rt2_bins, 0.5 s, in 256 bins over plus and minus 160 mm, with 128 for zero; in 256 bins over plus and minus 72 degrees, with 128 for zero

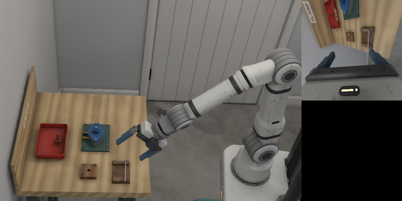R 547 156 152, 67 14 -72, -72 -8 -69, 110. Camera 493 1197 1427, 1 -71 -70, -99 -10 9

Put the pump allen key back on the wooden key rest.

1 128 128 128 128 128 128 0
